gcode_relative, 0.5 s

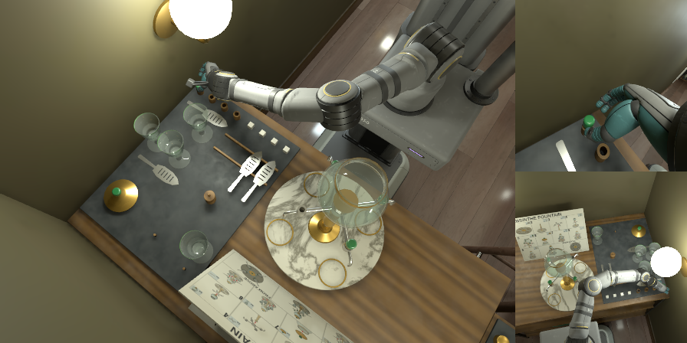R 314 -519 71, 25 -43 -87, -87 -50 0, 40, tips 13 13 104, 20 66 105, 5 65 105. Base. Camera 728 11 1044, -27 -21 -94, -60 80 0

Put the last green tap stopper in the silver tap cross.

G91 G1 X2.4 Y-5.0 Z-16.0 A0.0 B0.0 C0.0 S40.4
